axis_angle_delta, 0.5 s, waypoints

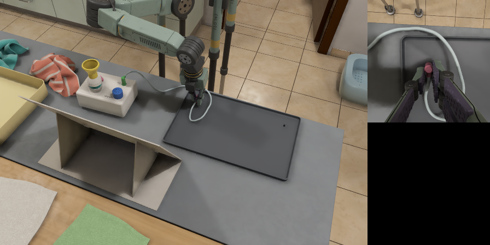R 558 237 35, -20 5 -98, -7 100 6, 13. Camera 1402 550 938, -60 -26 -76, -41 91 2

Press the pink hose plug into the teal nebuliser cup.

position: 0.1 -1.2 3.5; rotation: 0.01 -0.01 -1.00 7.9; gripper: 0.0
